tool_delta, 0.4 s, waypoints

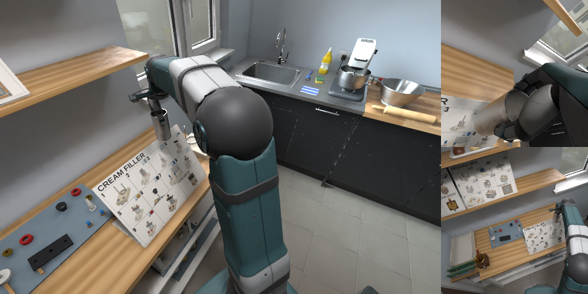R -220 409 616, 0 100 0, -48 0 88, 49, tips 15 13 124, 21 76 125, 4 77 125. Base. Head -36 42. Camera 805, 0 67 75, 100 0 0

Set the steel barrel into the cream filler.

R501500500500500500485t501521496i499486497m500492498 B492500436
